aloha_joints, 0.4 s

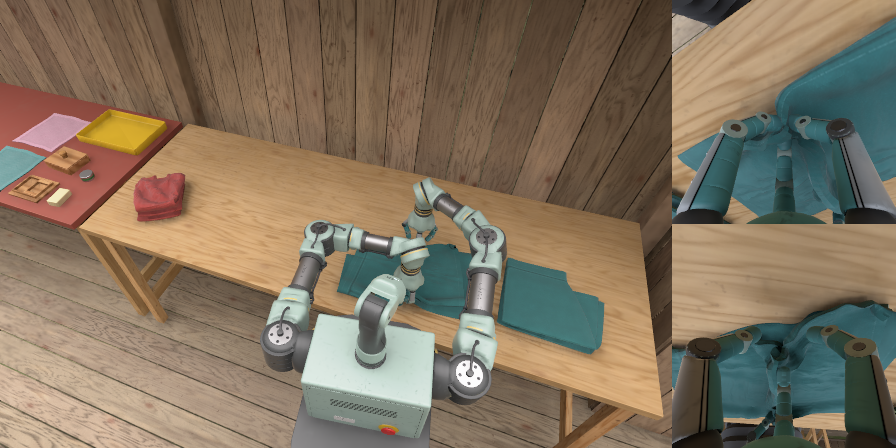R joints 101 12 -108 60 -103 99 -45, 618 -91 62, -1 0 -100, -51 -86 0, 60, tips 0 -38 147, 33 19 147, -33 19 147. L joints 87 3 -87 102 -130 114 145, 401 -71 28, -1 0 -100, 9 100 0, 5, tips 0 12 143, 7 -3 142, -10 -5 143. Torso joints 243. Base. Camera -390 -35 1226, 66 16 -74, 20 -98 -3
[1.520, 0.059, -1.518, 1.773, -2.269, 1.995, 2.529, 0.03, 0.000, 0.012, 0.143, 0.007, -0.003, 0.142, -0.010, -0.005, 0.143, 1.763, 0.212, -1.880, 1.045, -1.802, 1.733, -0.782, 0.42, 0.000, -0.038, 0.147, 0.033, 0.019, 0.147, -0.033, 0.019, 0.147, 0.243, 0.000, 0.000, 0.000]

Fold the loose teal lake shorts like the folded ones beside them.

[1.520, 0.059, -1.518, 1.773, -2.269, 1.995, 2.529, 0.11, 0.000, -0.009, 0.130, -0.016, 0.009, 0.123, 0.017, 0.010, 0.122, 1.769, 0.190, -1.894, 1.013, -1.792, 1.718, -1.028, 0.34, 0.000, -0.031, 0.146, 0.026, 0.015, 0.146, -0.026, 0.015, 0.146, 0.243, 0.000, 0.000, 0.000]
